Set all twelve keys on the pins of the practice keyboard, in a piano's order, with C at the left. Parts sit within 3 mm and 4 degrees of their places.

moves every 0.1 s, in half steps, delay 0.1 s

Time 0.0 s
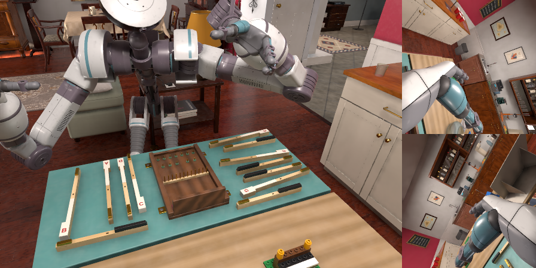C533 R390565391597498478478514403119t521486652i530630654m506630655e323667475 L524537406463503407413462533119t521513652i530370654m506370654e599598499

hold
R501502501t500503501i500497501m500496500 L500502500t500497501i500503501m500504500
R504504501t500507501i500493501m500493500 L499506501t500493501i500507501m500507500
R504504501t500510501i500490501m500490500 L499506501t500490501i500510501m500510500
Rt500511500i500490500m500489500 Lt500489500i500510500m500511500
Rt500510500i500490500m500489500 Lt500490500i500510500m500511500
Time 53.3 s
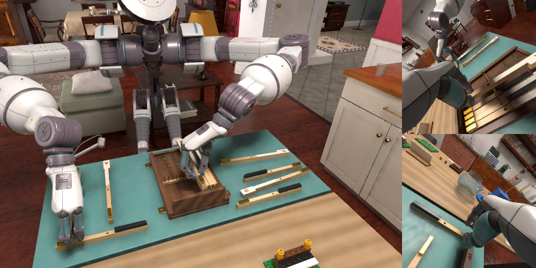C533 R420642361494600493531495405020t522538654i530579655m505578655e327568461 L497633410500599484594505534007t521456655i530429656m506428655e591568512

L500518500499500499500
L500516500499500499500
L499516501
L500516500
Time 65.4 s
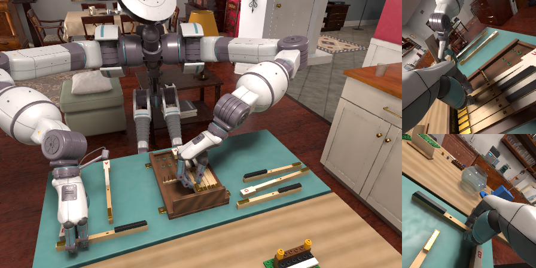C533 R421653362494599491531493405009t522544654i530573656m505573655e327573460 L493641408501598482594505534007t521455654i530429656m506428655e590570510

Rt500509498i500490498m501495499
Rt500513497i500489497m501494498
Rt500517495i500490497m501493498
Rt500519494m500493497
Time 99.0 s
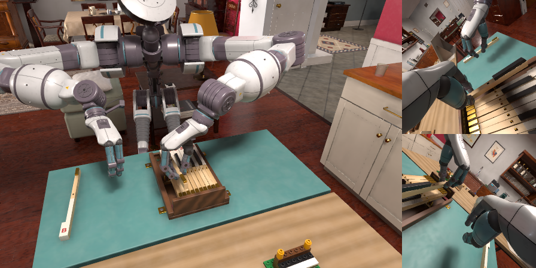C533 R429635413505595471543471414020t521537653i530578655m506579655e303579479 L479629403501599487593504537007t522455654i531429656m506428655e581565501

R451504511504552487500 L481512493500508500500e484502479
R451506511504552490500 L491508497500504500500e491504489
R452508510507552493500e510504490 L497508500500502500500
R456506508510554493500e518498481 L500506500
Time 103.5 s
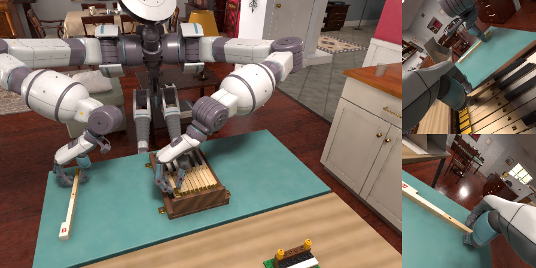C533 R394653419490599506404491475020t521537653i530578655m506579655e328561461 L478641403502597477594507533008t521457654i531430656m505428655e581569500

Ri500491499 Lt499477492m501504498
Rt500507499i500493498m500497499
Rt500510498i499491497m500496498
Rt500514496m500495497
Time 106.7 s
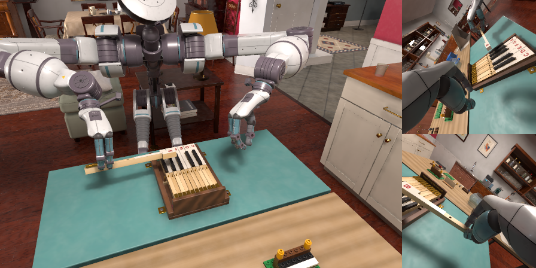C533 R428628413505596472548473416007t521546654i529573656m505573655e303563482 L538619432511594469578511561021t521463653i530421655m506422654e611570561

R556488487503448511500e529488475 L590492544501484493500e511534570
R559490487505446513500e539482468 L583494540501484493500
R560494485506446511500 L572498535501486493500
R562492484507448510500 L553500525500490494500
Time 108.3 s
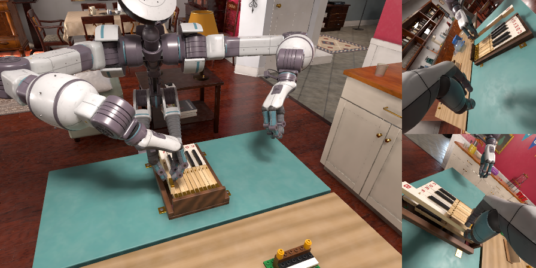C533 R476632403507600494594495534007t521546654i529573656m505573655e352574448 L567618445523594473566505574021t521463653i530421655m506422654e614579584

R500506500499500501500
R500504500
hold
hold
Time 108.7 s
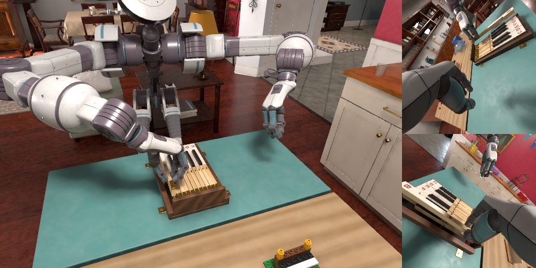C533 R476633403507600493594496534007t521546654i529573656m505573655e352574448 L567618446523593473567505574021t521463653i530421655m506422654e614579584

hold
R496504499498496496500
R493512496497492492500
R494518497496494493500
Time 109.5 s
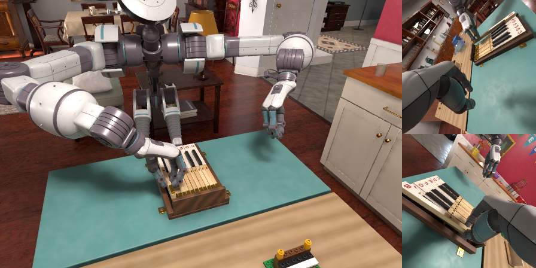C533 R475639402512599490592493537007t521546654i529573656m505573655e349579449 L567618446523594473567505574021t521463653i530421655m506422654e614579584

R499518501497500500500
R499516501
R500512500499498499500
hold
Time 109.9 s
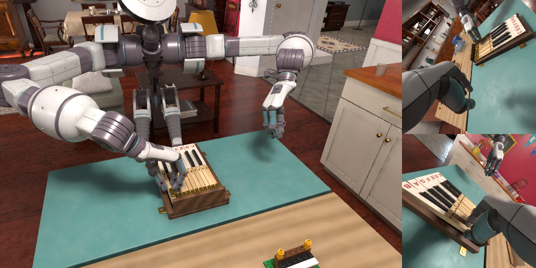C533 R475642402512599488592493538007t521546654i529573656m505573655e349580449 L567618445523593473567505574021t521463653i530421655m506422654e614579584

hold
hold
Rt499501500i500495499m500499500
Rt501500500i500499500m500499500
Rt500500499i500501500m500501500
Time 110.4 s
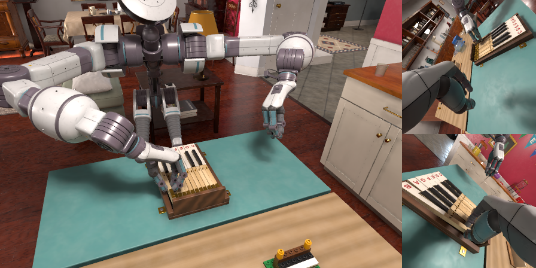C533 R475642402513598488592493538008t521544654i530573656m505573655e349581449 L567618446523593473567505574021t521463653i530421655m506422654e614579584

Rt500501500
Rt500500499i500501500m500502500
Ri500501500
Rt500496499i500505499m500505499
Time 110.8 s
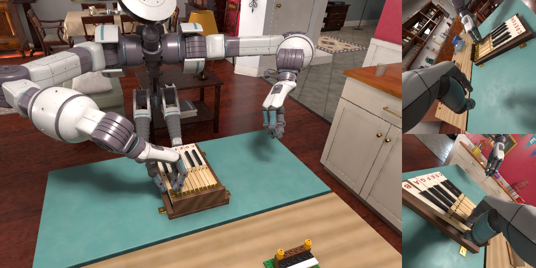C533 R475642402513598488592493538011t522543654i530575656m505575655e349581449 L567618445523593473567505574021t521463653i530421655m506422654e614579584

Rt500492499i500507498m500507499
Rt500490500i500508499m500510500
Rt500490500i500508499m501510500
Rt500491500i500507500m501509500
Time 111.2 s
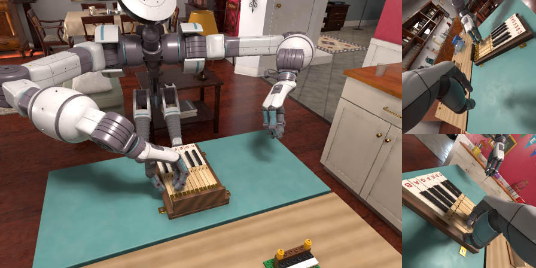C533 R475642402513598488592493538027t522535653i530582655m505583654e349581449 L567618446523593473567505574021t521463653i530421655m506422654e614579584

Rm500505500
Rm500501500
Rm500499500
hold
hold
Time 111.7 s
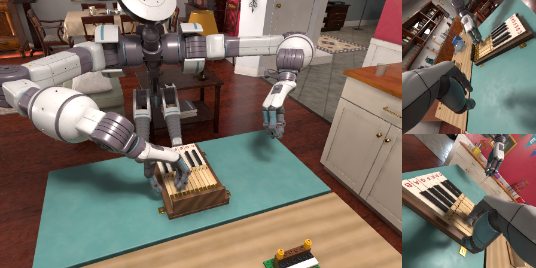C533 R475642402513598488592493538040t522528653i530588655m506589654e349581449 L567618446523593473567505574021t521463653i530421655m506422654e614579584

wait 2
R500492500
R500474500
R484454499497504500500e480470509
R459442494491512497500e453458521
R432444491487518496500e420460538
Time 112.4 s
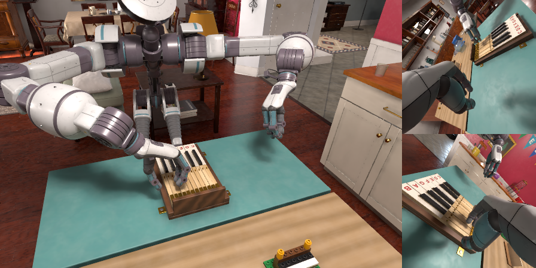C533 R473636402512598486593494536040t522528653i530588655m506589654e344575451 L567618445523594473567505574021t521463653i530421655m506422654e614579584

R412452488483522495500e405472548
R402462485483524495500e401478555
R400468483487526496500e407482558
R400474483491526497500e417484556
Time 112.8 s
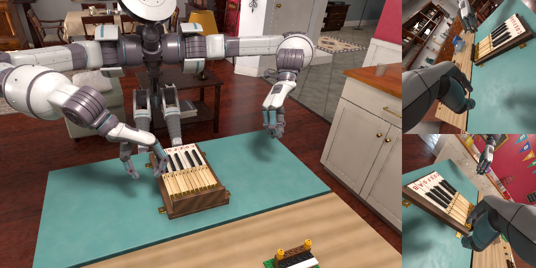C533 R454626398512595472598493521040t522528653i530588655m506589654e324570462 L567618446523593473567506574021t521463653i530421655m506422654e614579584

R399474482497524497500e425490556
R398478480500524500500e432496554
R398480480501526501500e439496553
R405486482501526501500e448492550
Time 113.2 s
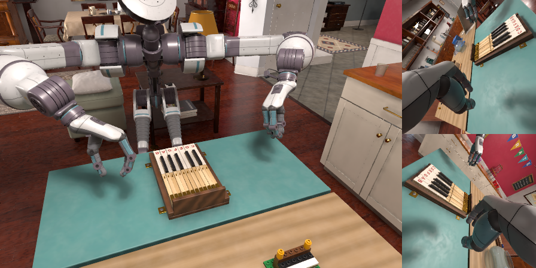C533 R435621395509594468600492505040t522528653i530588655m506589654e312569471 L567618446523593473567506574021t521463653i530421655m506422654e614579584

R415486483499524501500
R430494487497518503500
R450500492497512503500
R472504495497508503500
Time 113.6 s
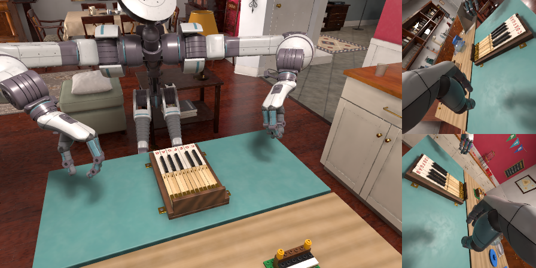C533 R416618392503594467599493488040t522528653i530588655m506589654e302568481 L567618446523593473567506574021t521463653i530421655m506422654e614579584

R484504496
R494504497499502501500
R499504499
hold
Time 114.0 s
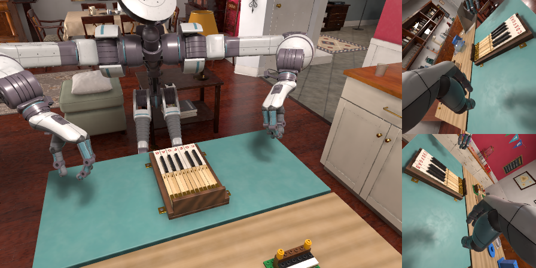C533 R412619391500594465599494484040t522528653i530588655m506589654e300569483 L567618446523594473567505574021t521463653i530421655m506422654e614579584

hold
R500500500
hold
hold
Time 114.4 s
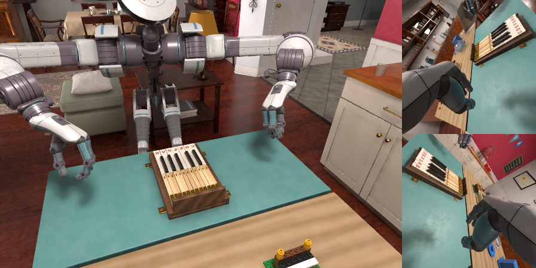C533 R412620391500594465599494484040t522528653i530588655m506589654e300569483 L567618445523593473567505574021t521463653i530421655m506422654e614579584

hold
hold
hold
hold
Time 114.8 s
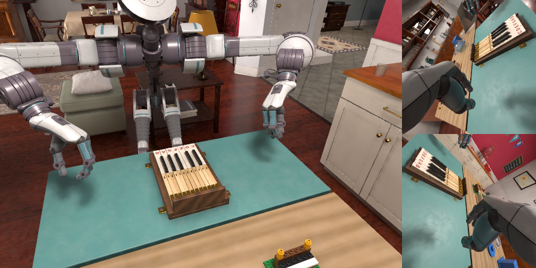C533 R412620391500594465599494484040t522528653i530588655m506589654e300569483 L567618445523593473567505574021t521463653i530421655m506422654e614579584

done
